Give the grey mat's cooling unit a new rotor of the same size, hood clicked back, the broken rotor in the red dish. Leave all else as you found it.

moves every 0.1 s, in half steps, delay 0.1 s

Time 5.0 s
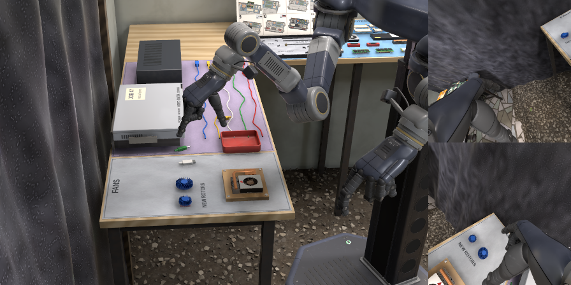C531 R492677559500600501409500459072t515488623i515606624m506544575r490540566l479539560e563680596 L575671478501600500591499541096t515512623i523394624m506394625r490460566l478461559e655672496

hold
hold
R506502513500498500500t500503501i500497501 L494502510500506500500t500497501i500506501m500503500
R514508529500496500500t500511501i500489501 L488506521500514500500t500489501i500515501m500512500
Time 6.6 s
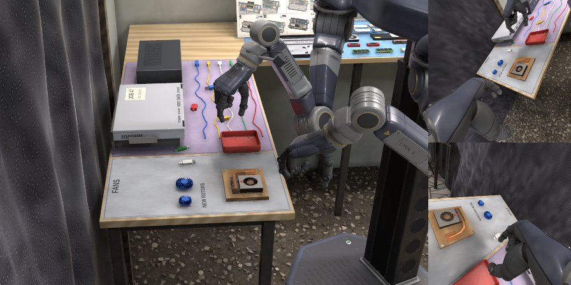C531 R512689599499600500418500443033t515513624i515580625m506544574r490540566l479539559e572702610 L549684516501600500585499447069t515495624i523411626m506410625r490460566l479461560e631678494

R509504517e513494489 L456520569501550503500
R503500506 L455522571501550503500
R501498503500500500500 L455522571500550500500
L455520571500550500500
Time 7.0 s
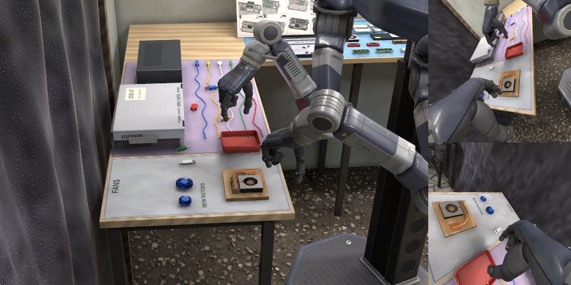C531 R515691603500600500419500442036t515511625i515582625m506544574r490540566l478539559e575701608 L539689532500600500558500418070t515496624i523411626m506410625r490460566l479461560e615677495

L457520570500550500500
L460522565499548502500e427484527
L466522555501542503500e438486527
L474526545502534501500e450494527
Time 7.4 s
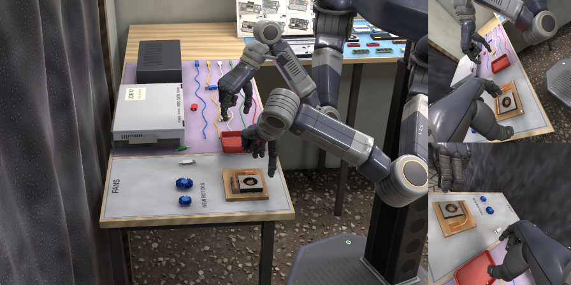C531 R514691603500600500419500442036t515511625i515582625m506544574r490540566l478539559e575701608 L529694546500600500523500403070t515496624i523411626m506410625r490460566l479461560e598675501

L478536538500518500500
L483544529
L488538521
L493526512
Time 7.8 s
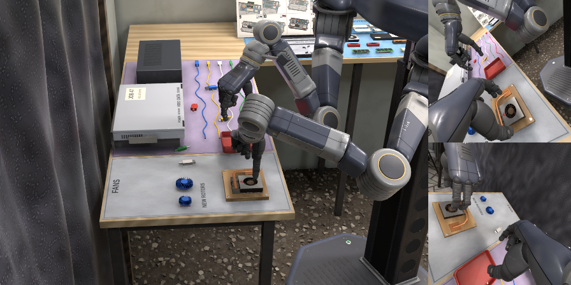C531 R514691603500600500419500442036t515511625i515582625m506544574r490540566l478539559e575701608 L524702555500600500507500400070t515496624i523411626m506410625r490460566l479461560e590676506

L499514506
hold
hold
hold
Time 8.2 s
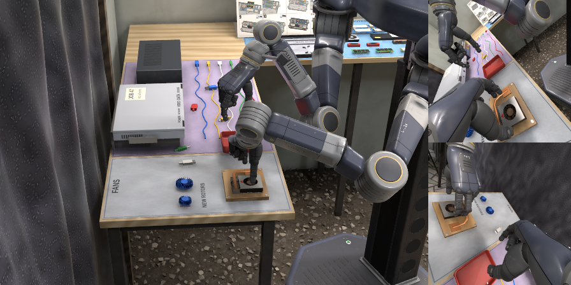C531 R515691603500600500419500442036t515511625i515582625m506544574r490540566l478539559e575701608 L523706556500600500507500400070t515496624i523411626m506410625r490460566l479461560e590678507

hold
hold
R502498504 L503496502
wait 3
L501512503
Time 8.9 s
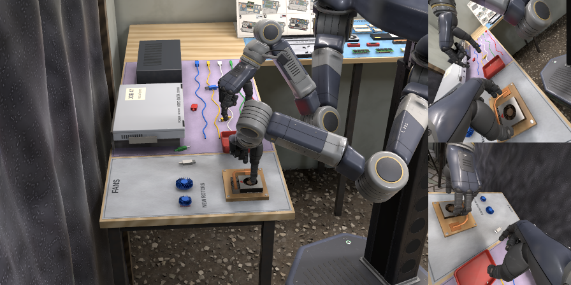C531 R515691603500600500419500442036t515511625i515582625m506544574r490540566l478539559e575701608 L523705556500600500507500400070t515496624i523411626m506410625r490460566l479461560e590678507

L501524503
L501532503500502500500
L501534503t500495500i500503500m500504500
L501528503t500494500m500505500
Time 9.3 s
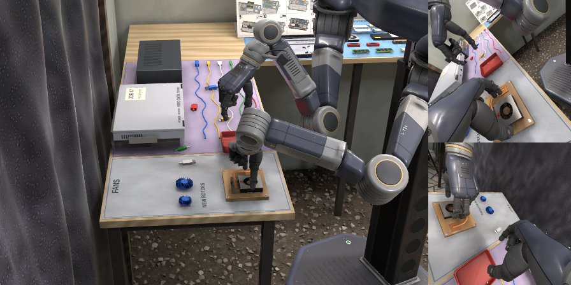C531 R515691603500600500419500442036t515511625i515582625m506544574r490540566l478539559e575701608 L523711556500600500507500400070t515496624i523411626m506410625r490460566l479461560e591680508

L502522501i500504500m500505500
L502512501t500495500i500504500m500505500
Lt500495500i500504500m501505500
Li500504500m501505500
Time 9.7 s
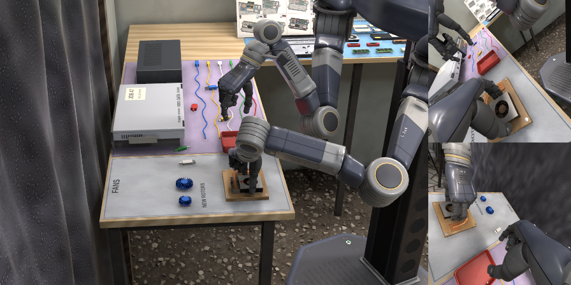C531 R515691603500600500419500442036t515511625i515582625m506544574r490540566l478539559e575701608 L523715556500600500507500400058t515490624i523416626m506417625r490460566l479461560e591682509

Lt500501500i500504500m500505500
Li500504500m499500500
Lt500492499m500504499r500500499
Lt501473496i499510499m500512497r500500497l500500498
Lt503457488i499518496m500520494l501500497
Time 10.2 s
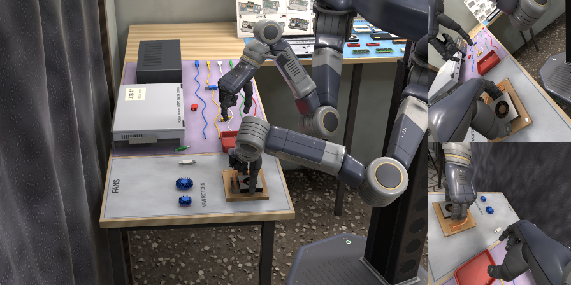C531 R515691603500600500419500442036t515511625i515582625m506544574r490540566l478539559e575701608 L523715556500600500506500400054t515489624i523419626m506419625r490460566l479461560e591682509

Lt504454486i498522495m499522493r500500497
Lt504454485i498524495m499524493r500500497l501499497
Lr500500497
L501498503r500500497l500500498
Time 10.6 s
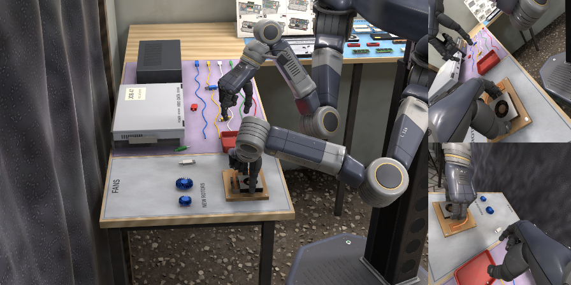C531 R515691603500600500419500442036t515511625i515582625m506544574r490540566l478539559e575701608 L523715556500600500507500400051t515486624i523420625m506420625r490460562l479460556e591682509

Lr500500497l500500498
L500498504
Lr500499497l500499498
hold
hold
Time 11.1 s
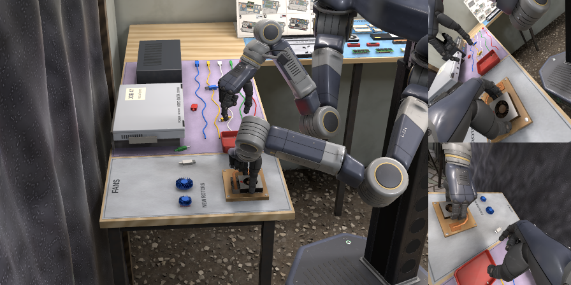C531 R515691603500600500419500442036t515511625i515582625m506544574r490540566l478539559e575701608 L523715556500600500506500400051t515487624i523421625m506421625r490460558l479460553e591682509

L501488503r500499499l500499499e499490495
L502478504
R501498503 L505464503
L506462501t504454484r499499499l500499499
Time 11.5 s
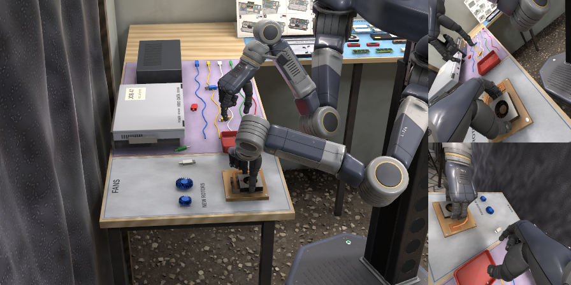C531 R515691603500600500419500442036t515511625i515582625m506544574r490540566l478539559e575701608 L523713557500600500506500400051t515487624i523420625m506420625r490458557l478459552e591681508

L505454499
R500500500 L506446490
R503502490500496500500 L509456459
R507504476500492500500 L514470427e521478475
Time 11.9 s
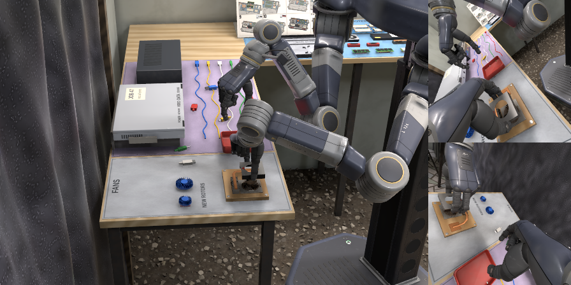C531 R514691603500600500419500442036t515511625i515582625m506544574r490540566l478539559e575701608 L524703555500600500506500400051t515486624i523420625m506420625r490458556l478458551e590677507

R512508451500488500500 L517484410e527480474
R516510428500484500500 L518490409e526484478
R518512413499480502500e531500495 L516494408e523484481
R517516406497476501500e527498493 L515494409e519482483
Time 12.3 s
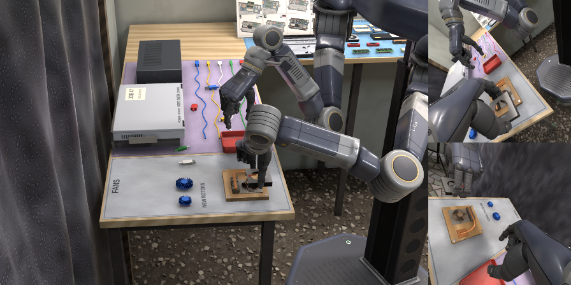C531 R517692593500600501424501435036t515511625i515582625m506544574r490540566l478539559e579702608 L527699537500600501507501400051t515486624i523420625m506420625r489458556l478458551e596673501

R518516404498476499500e521496491 L515492418e512482486
R517516406500476500500e514494492 L512492431e509482489
R516520417499478502500e512496495 L509496452
R513526429497480501500 L504498472
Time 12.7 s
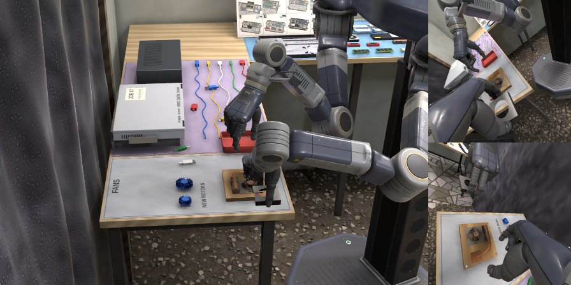C531 R520696571500600501438501422036t515511625i515582625m506544574r490540566l478539559e584701606 L530698518500600501507501400051t515486624i523420625m506420625r489458556l478458551e599669498

R509536448 L503496490
R509544464
R506538481 L501498503
R503526490
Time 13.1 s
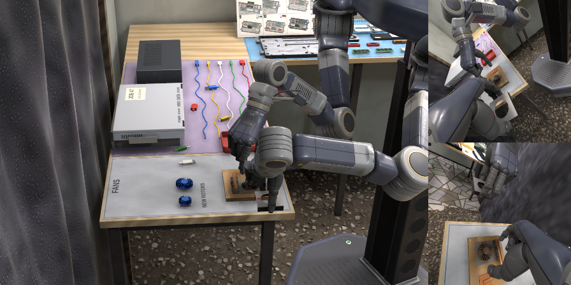C531 R523704558500600500445501417036t515511625i515582625m506544574r490540566l478539559e586702608 L531697514500600500506500400051t515486624i523420625m506420625r489458556l478458551e600668497

R502514497
hold
hold
hold
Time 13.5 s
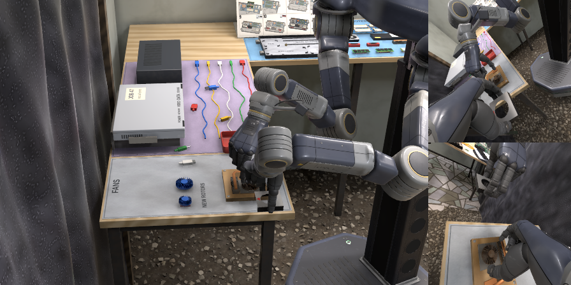C531 R523708556500600500445500417036t515511625i515582625m506544574r490540566l478539559e587704609 L530697514500600500506500400051t515486624i523420625m506420625r489458556l478458551e600668497

hold
R500508504
R501518503500498500500
R501524503
R501526503500500500500t500506499i500496500
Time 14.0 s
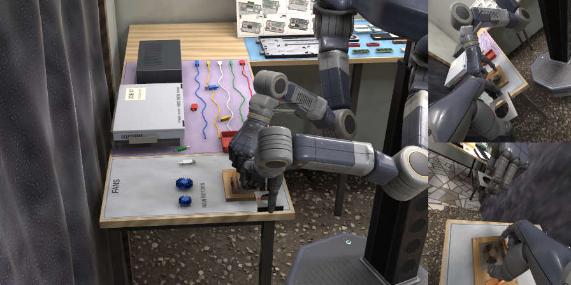C531 R523711556500600500445500416036t515511625i515582625m506544574r490540566l478539559e587705611 L530697514500600500506500400051t515486624i523420625m506420625r489458556l478458551e600668497

R501524503i500495500
R502518501t500506500i500495500
R502508501t500504500i500495500
R501502503t500503500i500496500
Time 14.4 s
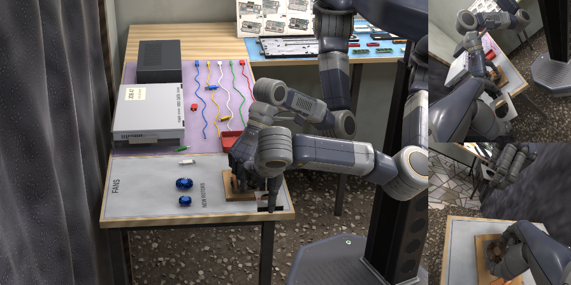C531 R523715556500600500445500416028t515517624i515577625m506544574r490540566l478539559e588707614 L530697514500600500506500400051t515486624i523420625m506420625r489458556l478458551e600668497

Rt500504500i500496500
Rt500499500i500499500
Rt501503500i501496500r500500499
Rt501508499i501492499m500500497r500500497l501500498
Rt501512498i501489498
Rm500500497r500500497l501500497
Rt500512498i501489498m500500497r500500497
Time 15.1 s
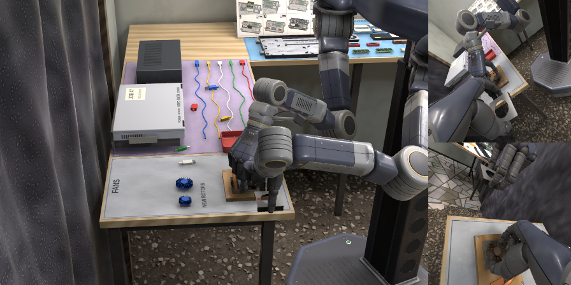C531 R523715556500600500445500416025t515519624i515574625m506544572r490540564l479539558e588707614 L530697514500600500507500400051t515486624i523420625m506420625r489458556l478458551e600668497

R501498503m500500497l500500498
R501492503t501511498m500500497r500500497l500500498
R501476503
R501462505m500500497r500500497l500501498e497482477
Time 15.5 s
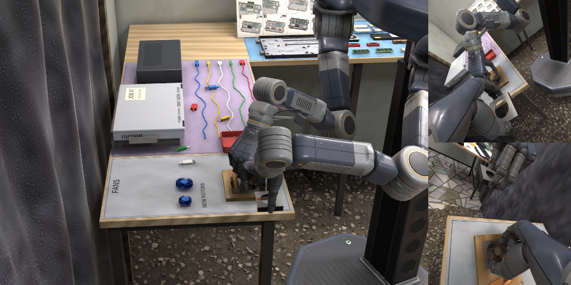C531 R523714556500600500445500416024t515519624i515574625m506544568r491540560l479539555e588707613 L530697514500600500507500400051t515486624i523420625m506420625r489458556l478458551e600668497

R500452523500502500500e495480476 L502498504
R497450545500504500500m500500497r499501498l500501498e491486483
R494466570500506500500
R494488591500508500500m500501498r500501498l500501498
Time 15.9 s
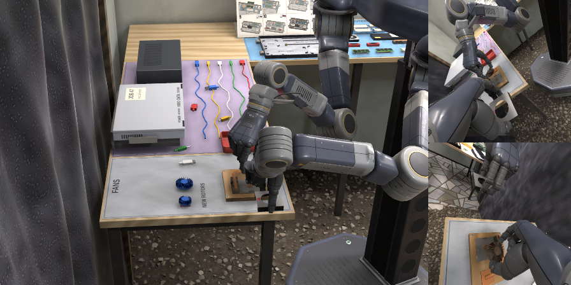C531 R522704563500600500443500418024t515519624i515574625m506544565r490541558l479541553e587704609 L531697514500600500506500400051t515486624i523420625m506420625r489458556l478458551e600668497

R493498597500508500500
R493500597500508500500
R493500597500510500500r499502499e492514518
R493498597501510498500e489510515
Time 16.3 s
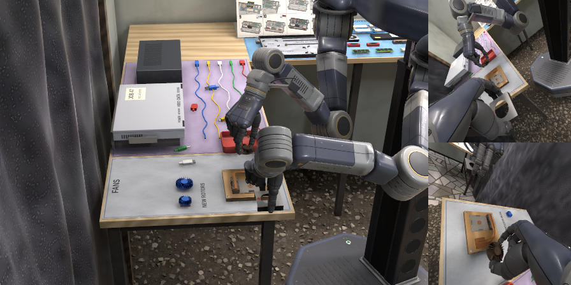C531 R520704584499600500438499421025t515519624i515574625m506545563r490541556l478541551e585708615 L530697514500600500506500400051t515486624i523420625m506420625r489458556l478458551e600668497

R493498597501508498500e482508515
R493500597500508500500e479508516
R494504587500508500500
R497510570501506498500 Lt503454484r500499500
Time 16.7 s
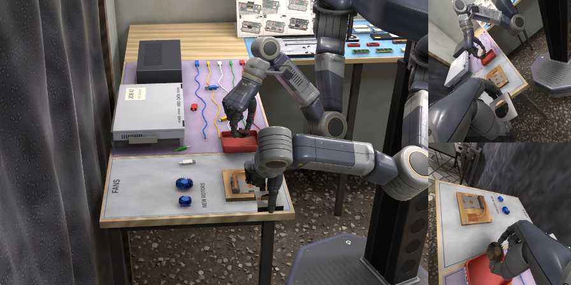C531 R519704605500600499433499426025t515519624i515574625m506545563r490543556l478542551e582711619 L530697514500600500507500400051t515486624i523420625m506420625r489458556l478458551e600668497

R498516543503504499500
R499518518
R500512504
hold
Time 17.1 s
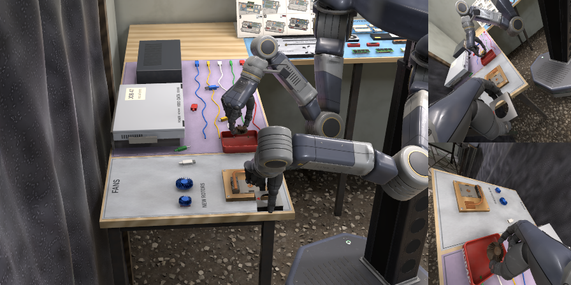C531 R518707613500600501431500428025t515519624i515574625m506545563r490543556l478542551e581713623 L530697514500600500507500400051t514486624i523420625m506420625r490457556l478458551e600668497

hold
hold
hold
R502510501
R502522501
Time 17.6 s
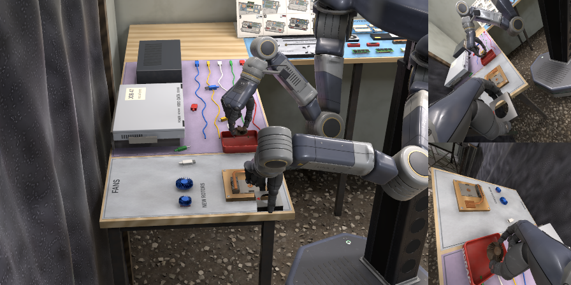C531 R518708613500600501431500428025t515519624i515574625m506545563r490543556l478542551e582713624 L530697514500600500506500400051t514486624i523420625m506420625r490457556l478458551e600668497

R501534503
R501540503t500508499i501492499
R501534503t500503500i500497500
R501522503t500499500i500501500e517510526
